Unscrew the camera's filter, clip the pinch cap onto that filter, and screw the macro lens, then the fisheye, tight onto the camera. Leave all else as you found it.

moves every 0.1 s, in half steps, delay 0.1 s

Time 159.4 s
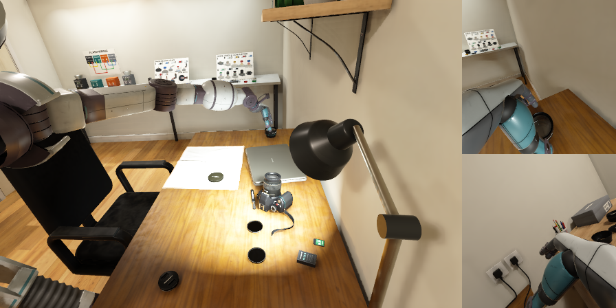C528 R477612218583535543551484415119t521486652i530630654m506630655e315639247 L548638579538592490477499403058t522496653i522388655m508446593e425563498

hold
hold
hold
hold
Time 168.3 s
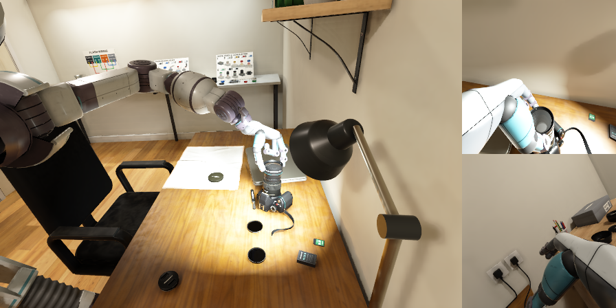C528 R477612218583535543551483415119t521486652i530630654m506630655e315639247 L529614431506589454406490468041t522483653i522400654m509444578e405542511

L503504503493552494500
L503504503495552494500
L504504500495550494500
L505504498496550495500e520542491
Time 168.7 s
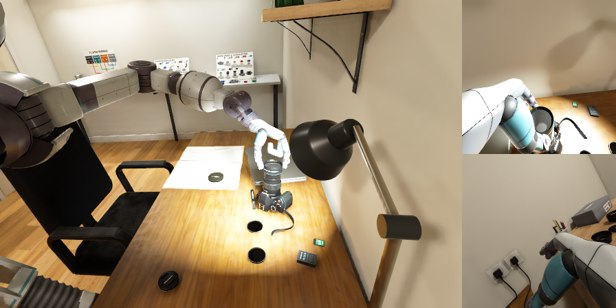C528 R477612218583535543551483415119t521486652i530630654m506630655e315639247 L529614432493588452400494504041t521483653i521400654m509444578e406544510

L505504498494554496500e526564486
L505502498493562494500e536584477
L505502498492568493500e550586466
L506502495492578493500
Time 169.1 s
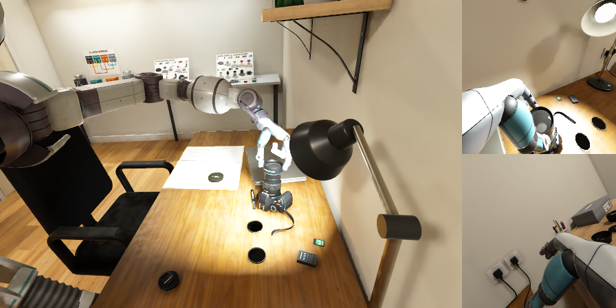C528 R477612218583535543551483415119t521486652i530630654m506630655e315638247 L530614432477587456410498544041t521483653i521400654m509444578e413559506

L507502492494586492500
L509502491494592492500
L507500490492594493500e618514407
L505500491493584494500e607502407
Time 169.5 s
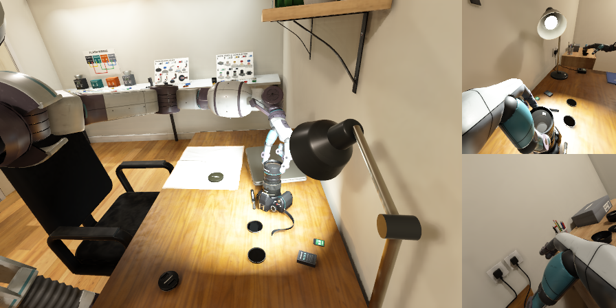C528 R477612218583535543551484415119t521486652i530630654m506630655e315639247 L530615431460587472453506588041t521483653i521400654m509444578e434566491

L503498492496570495500e588494418
L500498496498546496500
hold
hold
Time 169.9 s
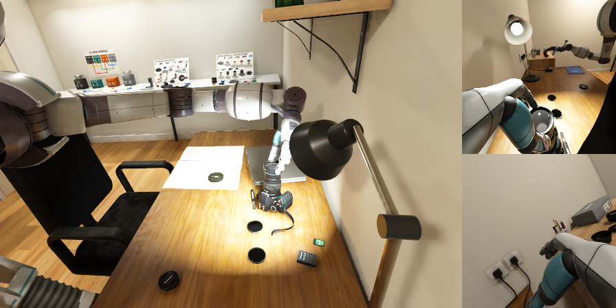C528 R477612217583535543551484415119t521486652i530630654m506630655e315639247 L530615431456588485485509598041t521483653i521400654m509444578e445565480

hold
L500496500
L501492502
hold
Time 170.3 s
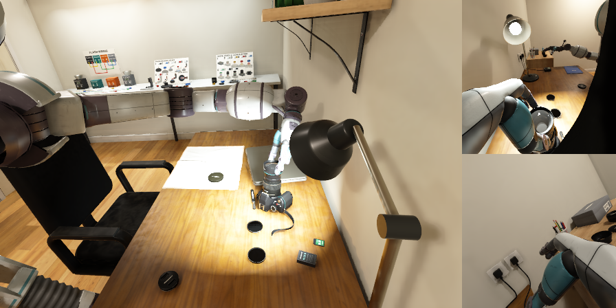C528 R477612218583535543551484415119t521486652i530630654m506630655e315639247 L530614431455588485485509598041t520483653i521400654m509444578e446565480

hold
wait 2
L499496498t501494500i501506500
L499498498t501500500i500499500
Lt500501500
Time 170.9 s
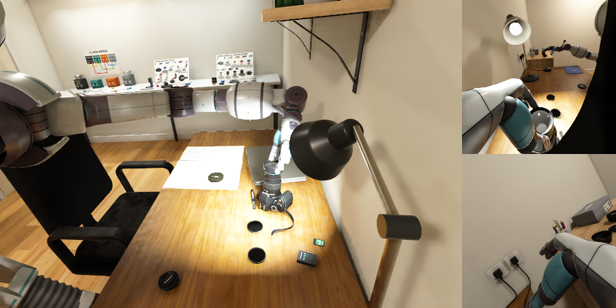C528 R477612218583535543551483415119t521486652i530630654m506630655e315639247 L530614431456588485485509598042t520485653i521400655m509444578e445565480

L500500500
Li500499500
L500502500501498502500t500501500
L497502499505480502500t500505500i500495500m500500501
L495502498509456500500t501507500i500494500m500501506
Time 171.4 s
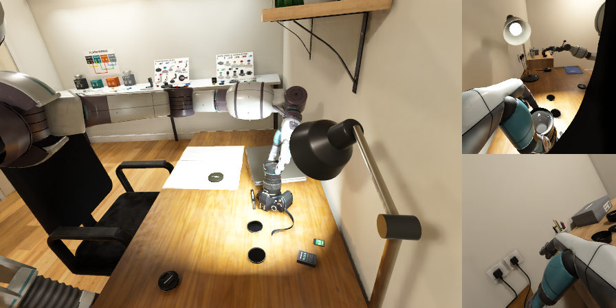C528 R477612218583535543551484415119t521486652i530630654m506630655e315639247 L531614431455588485484509598045t519487653i521398654m509444578e444565481

L493500503513426499500t502507500m500500507e401492591
L493498508514404496500t502502500m500500507e375478607
L491496509513404494500m500500507e379468597
L490498502513416494500m500501506
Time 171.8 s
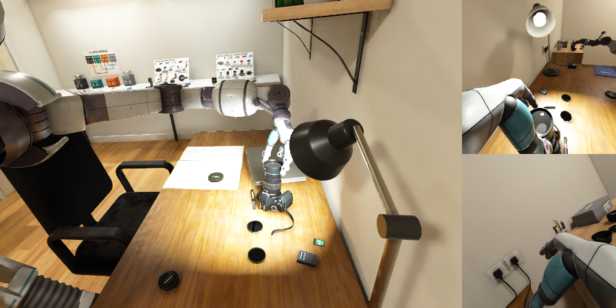C528 R477612218583535543551483416119t521486652i530630654m506630655e315638247 L530614431464590475443500582055t521493653i521392654m509444585e430563495

L495498498514426496500t500499500m500501505
L496500500513430499500
L496498500513434500500
L496498500513438500500
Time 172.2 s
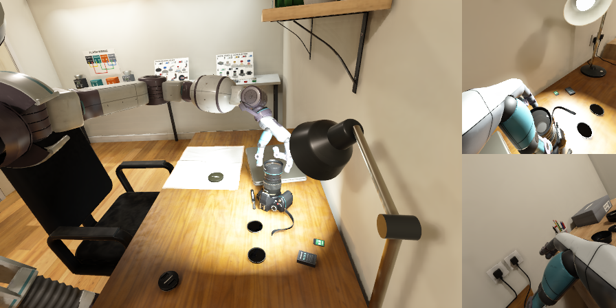C528 R477612217583535543551484415119t521486652i530630654m506630655e315639247 L530614431480593469409494540053t521492653i521392654m509446592e414556506

L497498497516438501500
L497500499517434503500
L498500496517430503500
L498498496519426507500
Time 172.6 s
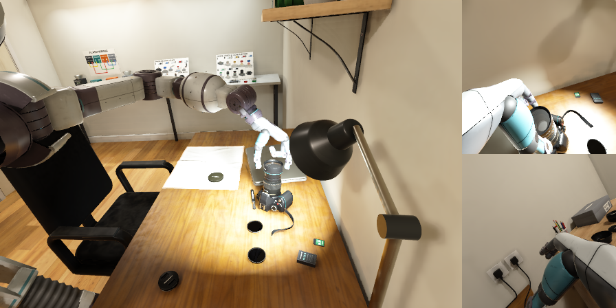C528 R477612218583535543551483415119t521486652i530630654m506630655e315639247 L529614431493596473401489490053t521492653i521392654m509446593e412551507

L499498498520418511500
L501498497522410514500e585486450
L502500495524402518500
L504498494524396520500e618486416
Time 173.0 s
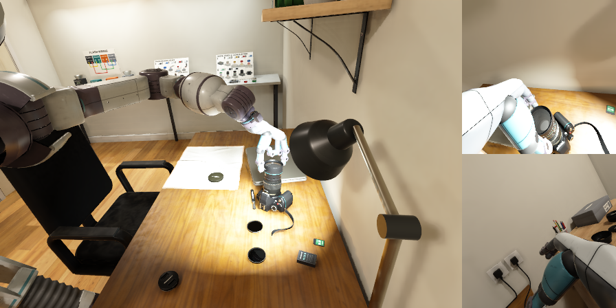C528 R477612218583535543551483415119t521486652i530630654m506630655e315639247 L529614431498598481425486435053t521492653i521392654m509446593e426549499

L502500495522392523500e619486404
L503498497518396525500e605456406
L501498497513412518500e585432415
L500496500512432512500e560432433
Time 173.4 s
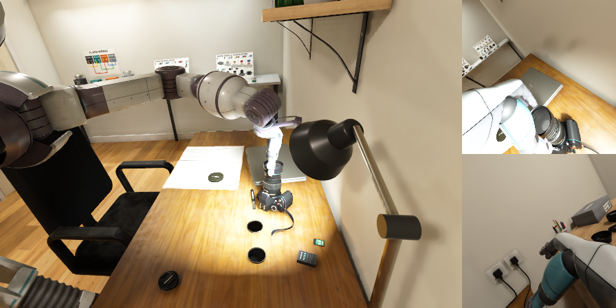C528 R477612218583535543551484415119t521486652i530630654m506630655e315639247 L529615431493599489490488401053t521492653i521392654m509446593e446542482

L499496503507460506500
Le514484483
hold
hold
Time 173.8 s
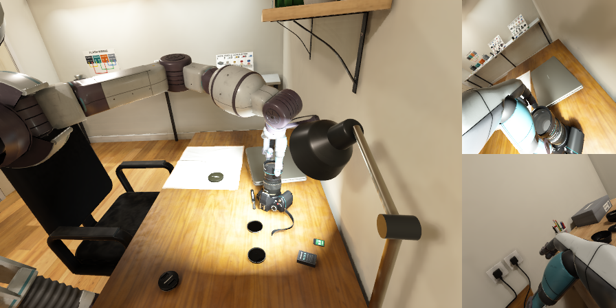C528 R477612218583535543551483415119t521486652i530630654m506630655e315638247 L529614431493599491515492401053t521492653i521392654m509446593e449537478

L501502497t500497500i501503500e501490497
L503500497500504500500t500494500i501506500e504484494
Lt500491500i500509500e499482498
L500498500499504498500t500490500i500506500e499478498
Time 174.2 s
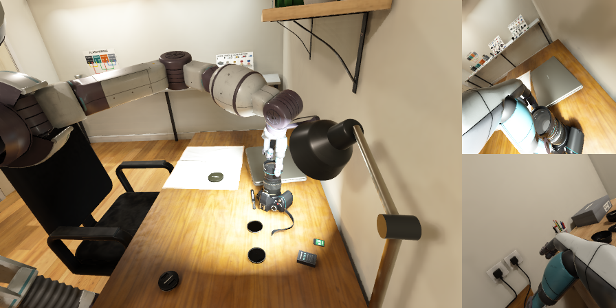C528 R477612218583535543551483415119t521486652i530630654m506630655e315638247 L529614430492599491513492401047t521488653i522397654m509446593e450534477

L498502501499504498500t500501500i500501500e498488501
L499498498500504500500t500498500i501505500m500500499
L500500500500504500500t500493500i501510500m500501496
L500500500500506500500t500490499i501511499
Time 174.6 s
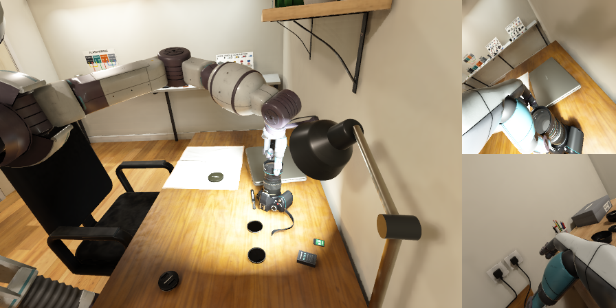C528 R477612218583535543551483415119t521486652i530630654m506630655e315638247 L529614430492599491511492401042t522485653i522399655m509446592e449532477

L500502500499520498500m500500496
L500502500497540497500t501488499i501513499m500500496
L500502500495566494500m500500496e460488542
L500502500492584493500m500500496
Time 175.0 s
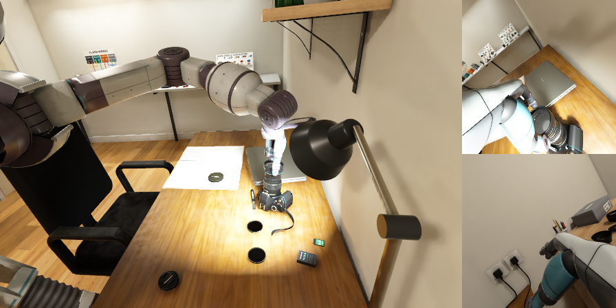C528 R477612218583535543551484415119t521486652i530630654m506630655e315638247 L529614430492599491491490401040t521484653i521401654m509446586e445531482

L499502498491592491500
L500502500491594491500m500500496
L500502500490596492500
L499502498490596492500m500499497e421520562
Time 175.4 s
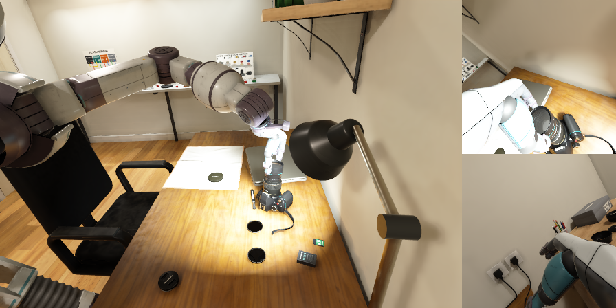C528 R477612218583535543551483416119t521486652i530630654m506630655e315639247 L530614431492599492432489428040t521484653i521401654m509446582e431533495

L499502498489596490500
L499502498489594490500e431518547
L500504500490586492500m500499499
L499502498489576494500e461512525
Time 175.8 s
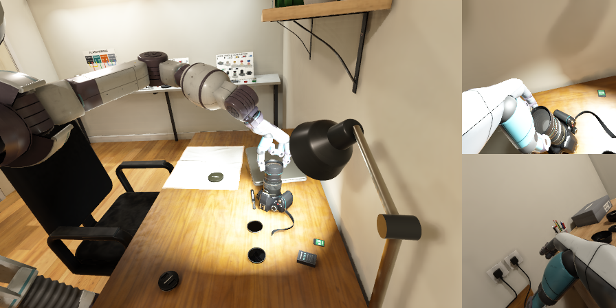C528 R477612218583535543551483415119t521486652i530630654m506630655e315638247 L530614430492599493403491479040t521484653i521400654m509445580e421535502

L498502496489570496500
L499504498491566495500
L499502498491564495500e492522506
L500502500491564495500
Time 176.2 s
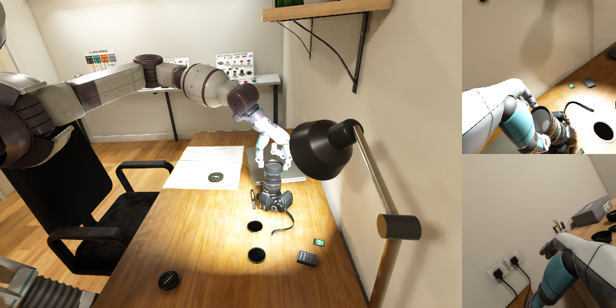C528 R477612218583535543551483415119t521486652i530630654m506630655e315639246 L530614430492599493407496536041t521484653i521401654m509444579e415539506

L501504497491566495500e509556496
L501502497493568494500e517574490
L499504498494572496500
L499504498494576496500
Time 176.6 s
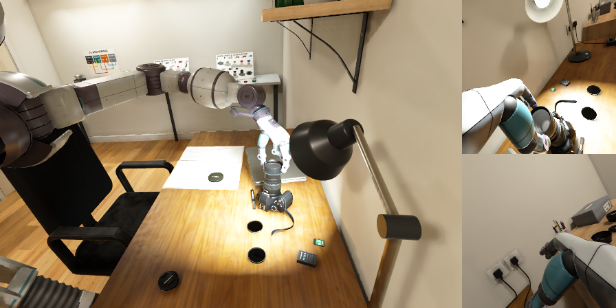C528 R477612218583535543551483415119t521486652i530630654m506630655e315639247 L530614430493599492433502574041t521484653i521401654m509444579e418550504

L500502496491582495500
L500502496491590495500
L501502497493594494500e580520439
L500502496493596494500
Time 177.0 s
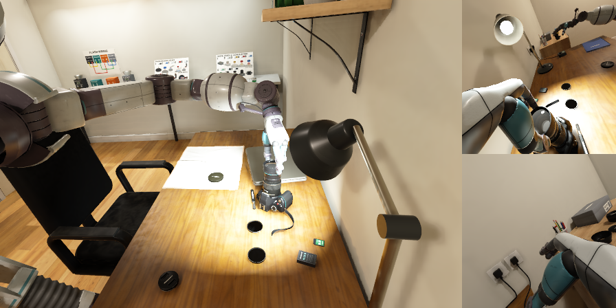C528 R477612218583535543551483415119t521486652i530630654m506630655e315639247 L530614430494599491487508599041t521485653i521402655m509444579e431557495

L498500496494592496500
L498500496497578497500e571498435
L499500498499558498500
L497500499500532500500
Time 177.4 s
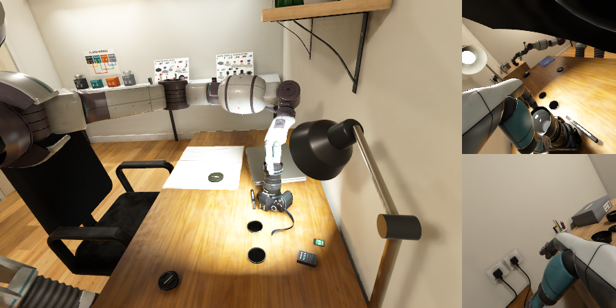C528 R477612218583535543551484415119t521486652i530630654m506630655e315639247 L530614430494599490544512589042t521485653i521402655m509444579e444558483

hold
hold
L499500498
Lt501491500i501507500
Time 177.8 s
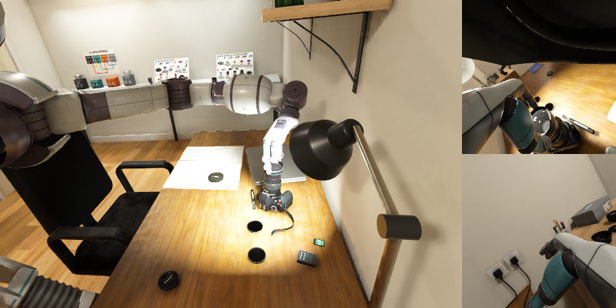C528 R477612218583535543551483415119t521486652i530630654m506630655e315639247 L529614430493599490552512584042t521485653i521402655m509444579e445558482

Lt500498500i500502500
Lt500501500i500499500
hold
Li500499500
Lt500499500i500498500
Lt500502500i500496500
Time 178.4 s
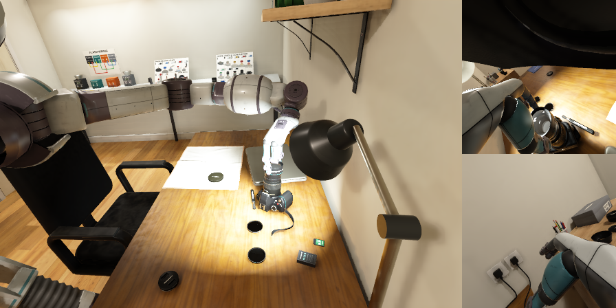C528 R477612218583535543551483415119t521486652i530630654m506630655e315639247 L529614430493599491552512585045t521488653i521401655m509444579e445558482

Lt500506500i500492500m500501505
Lm500500507
Lt500503500m500500507
Lt500499500m500500507
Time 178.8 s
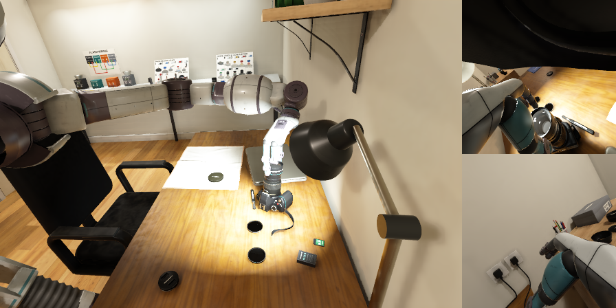C528 R477612218583535543551484415119t521486652i530630654m506630655e315639247 L529614430493599491552512585054t521494653i521393655m509445585e445558482

Lt500498500m500501506
Lm500501505
hold
L500498500501494502500
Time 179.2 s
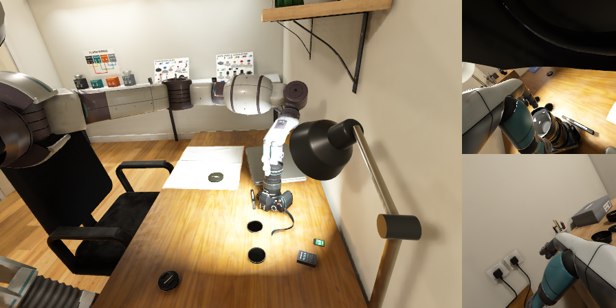C528 R477612218583535543551483415119t521486652i530630654m506630655e315639247 L529614430493599491552512585052t521492653i521393655m509446592e445558482

L500498500503476503500
L501500502504452505500
L500500504507422506500e438494561
L499500503507404506500
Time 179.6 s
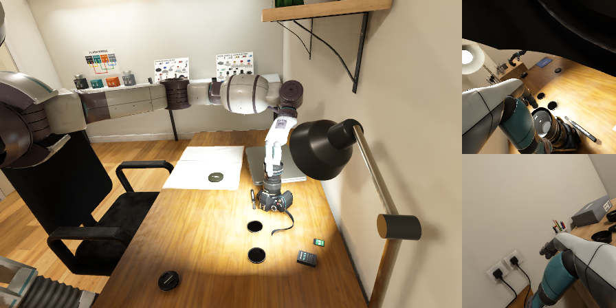C528 R477612217583535543551484415119t521486652i530630654m506630655e315639247 L530614430491599493523509597052t521492653i521393655m509446592e439558488

L499498503507396506500e409482576
L498500501505398506500
L500498500504406505500
L500500500503416503500e436470542
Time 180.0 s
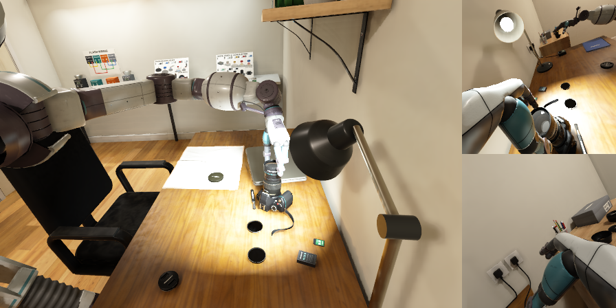C528 R477612218583535543551483415119t521486652i530630654m506630655e315639247 L530614430490599493454502589052t521492653i521393655m509446592e423554501

L500500500503422503500
L499498503505428502500
L498500501505432502500
L500498500505432502500e484468509
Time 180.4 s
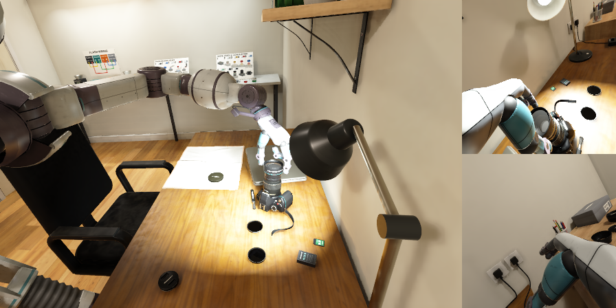C528 R477612218583535543551484415119t521486652i530630654m506630655e315638247 L530614430491599492416497555052t521492653i521393655m509446592e415547506

L500500500505432502500
L501498502506432504500
L501500502506432504500
L500500500507426506500
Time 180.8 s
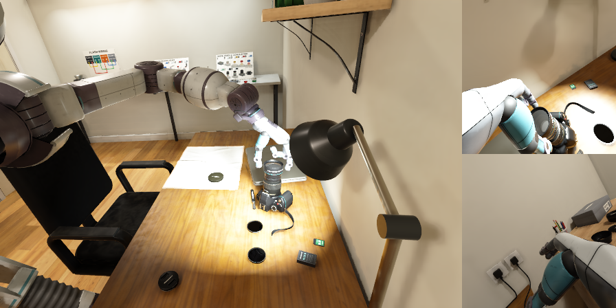C528 R477612218583535543551483415119t521486652i530630654m506630655e315639247 L530614430492599491401493516052t521492653i521393655m509446592e415543506

L500500500507420506500
L502498499510410507500
L501500502510402508500e570492455
L500500500511396510500
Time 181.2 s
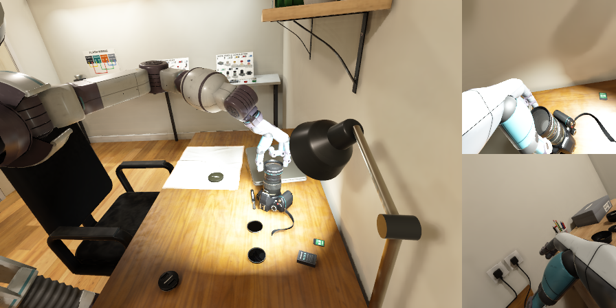C528 R477612218583535543551483415119t521486652i530630654m506630655e315639247 L529614430492599489414488450052t521492653i521393655m509446592e425543500

L500500500513394509500e588490433
L502500499514394511500
L502498499514392511500e589500420
L499500498512402512500e577478423
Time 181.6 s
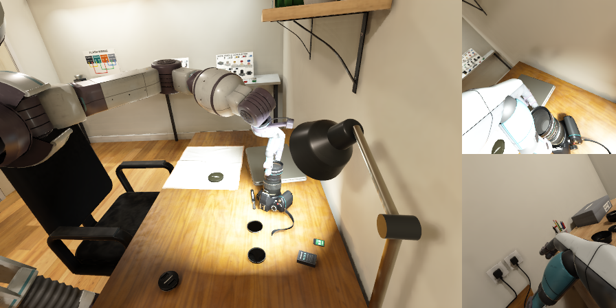C528 R477612218583535543551483415119t521486652i530630654m506630655e315639247 L529614430494599489473488405052t521492653i521393655m509446592e441543487

L499500498509418511500e564450429
L501496502508444507500e542444448
hold
hold
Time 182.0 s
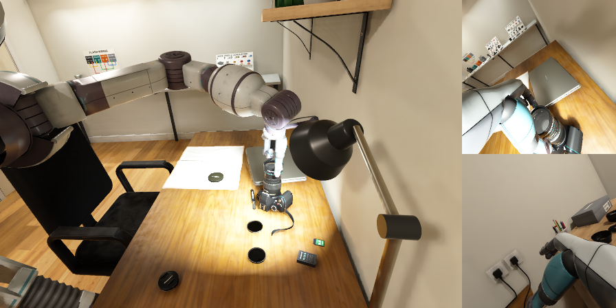C528 R477612217583535543551484415119t521486652i530630654m506630655e315639247 L529614430493599491514492401052t521492653i521393655m509446592e450534477

L499502503501498502500
hold
hold
L499500498500502500500t500497500i500503500e501488497
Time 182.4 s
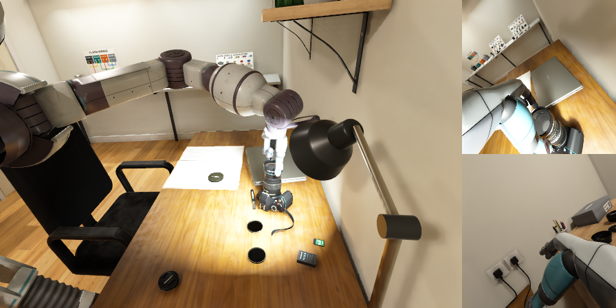C528 R477612218583535543551484415119t521486652i530630654m506630655e315638247 L529614431493599491515492401052t521492653i521393655m509446592e450534477

L499500498500504500500t500493500i500507500e499482498
L499498498502504499500t500490500i500509500e502480495
L500500500502504499500t500496500i500505500e502482495
L502500499500504500500t500499500e499486498
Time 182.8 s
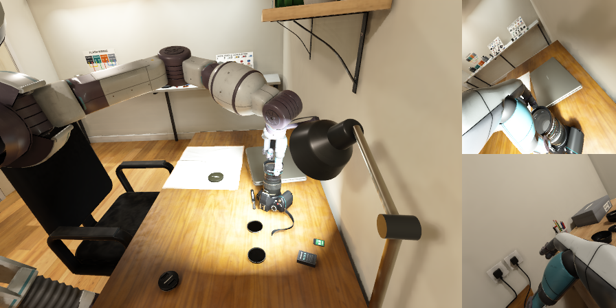C528 R477612218583535543551483415119t521486652i530630654m506630655e315639247 L529614430493599492512493401042t521485653i521399655m509446592e450531476

L500500500498504501500t500495500i501506500m500500497
L500500500500504500500t501490499i502510499m500501496
L500500500499506498500m500500496
L502500499498520496500t500488499i501513499m500500496
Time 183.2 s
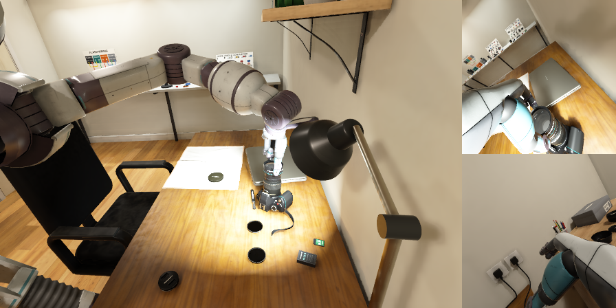C528 R477612218583535543551483415119t521486652i530630654m506630655e315638247 L529614430493599492509492401040t521484653i522400654m509446589e450530476

L500500500497540497500t501488499m500500496
L500500500493566494500m500500496e460490542
L500500500492584493500m500500496
L500500500491594491500
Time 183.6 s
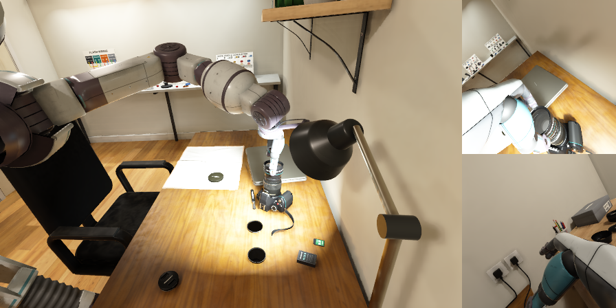C528 R477612218583535543551484416119t521486652i530630654m506630655e315638247 L529614430492599492467490406040t521483653i521400654m509446583e443528484

L500500500491596491500m500500496
L500500500490596492500
L500502500490596492500e420518565
L500502500490594492500m500498499
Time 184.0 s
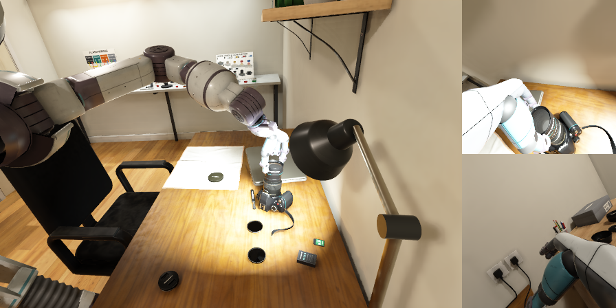C528 R477612218583535543551483416119t521486652i530630654m506630655e315638247 L530614430492599493415489448040t521483653i521400654m509446580e428531497

L497500499488592492500e432514549
L499502498489584494500
L499502498489576494500
L499502498491570495500
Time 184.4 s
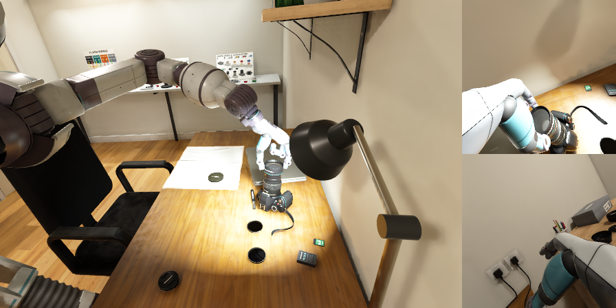C528 R477612218583535543551483415119t521486652i530630654m506630655e315639247 L530614430492599493400493506041t521483653i521400654m509444579e418534504

L498502501491566495500e486512508
L500502500491562495500
L502502499491560495500e501536502
L499502498492564497500e506570499
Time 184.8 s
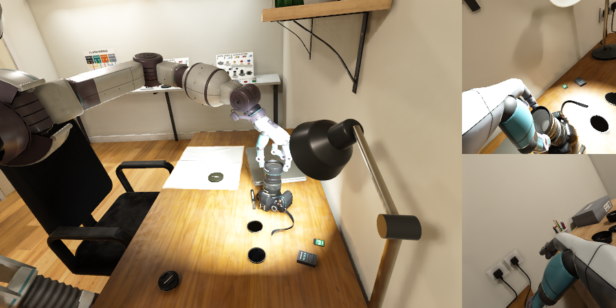C528 R477612218583535543551484415119t521486652i530630654m506630655e315638247 L530614430493599492413498550041t521483653i521401655m509444579e416538505

L499500498494568496500e515578493
L499502498494570496500
L499502498494576496500
L499500498494582496500
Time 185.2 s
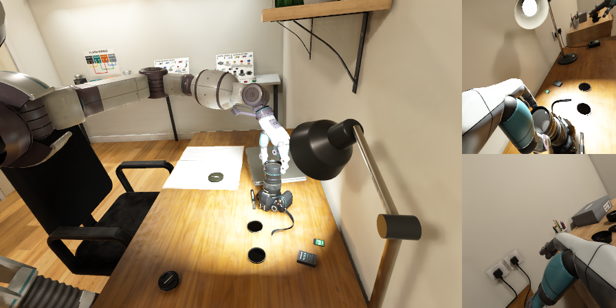C528 R477612218583535543551483415119t521486652i530630654m506630655e315639247 L530614430494599492448503585041t521483653i521401655m509444579e420551503

L499500498494588496500e568528451
L499500498494594496500
L499500498494596496500e585514431
L499500498494596496500
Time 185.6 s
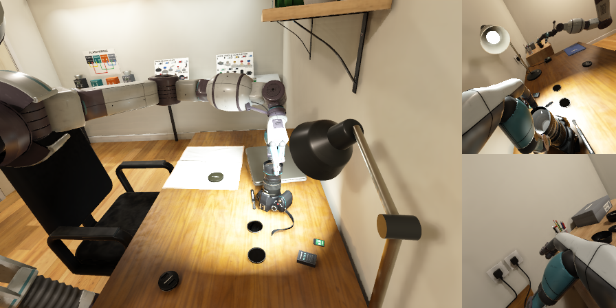C528 R477612218583535543551483415119t521486652i530630654m506630655e315638247 L529614430494599491510510599041t521484653i521401655m509444579e434557492

L501500497496584495500e576498430
L501498497498568496500
L499498498502540499500
hold
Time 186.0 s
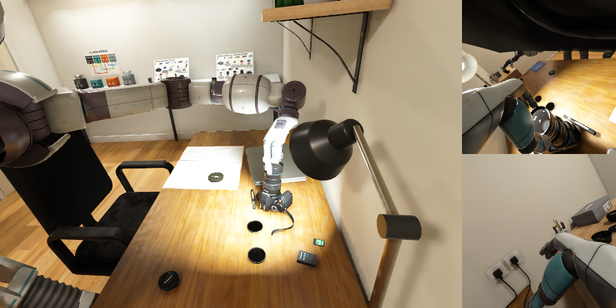C528 R477612218583535543551484415119t521486652i530630654m506630655e315638247 L530614429494599490554512583041t522484653i521401655m509444579e446557481

hold
hold
Lt499490499i501509499
Lt500496500i501504500
Lt500501500i500499500
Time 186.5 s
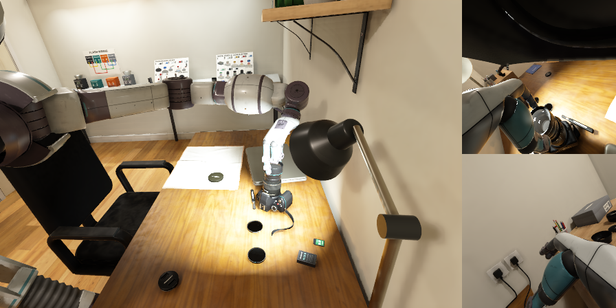C528 R477612218583535543551484415119t521486652i530630654m506630655e315638247 L529614430493599491555511583042t522485653i521401655m509444579e446557481

hold
Li500499500
Lt500499500i500499500
Lt500501500i500497500
Lt500505500i500493500m500501503
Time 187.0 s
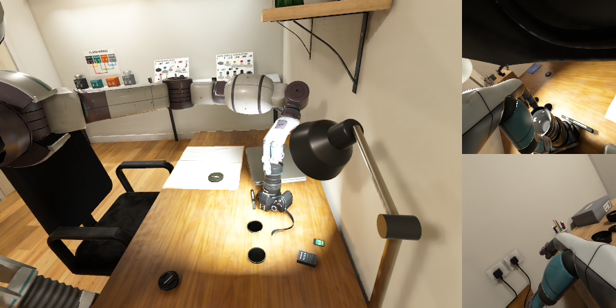C528 R477612218583535543551483415119t521486652i530630654m506630655e315638247 L529614430493599491555511583045t522487653i521400655m509444579e446557481

Lt500506500m500502508
Lm500502509
Lt499501500m500500508
Lt499499500m500499506
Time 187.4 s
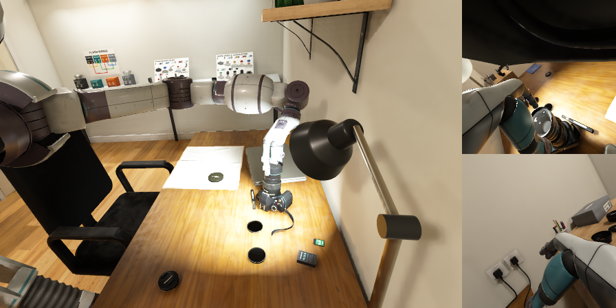C528 R477612218583535543551483415119t521486652i530630654m506630655e315638247 L529614430493599491555511583053t522493653i521393655m509446588e446556481

Lt500498500
Lm500500502
hold
L500502500501482502500
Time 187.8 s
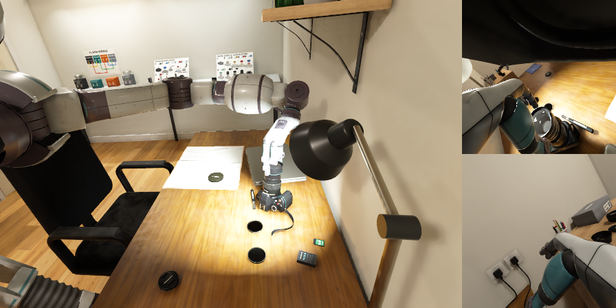C528 R477612218583535543551483415119t521486652i530630654m506630655e315638247 L529614430493599492555511583052t521491653i521393655m509446592e446556481

L500502500503458503500
L499502503507426506500e441496560
L499500503508404507500
L496498502506394508500e409484579
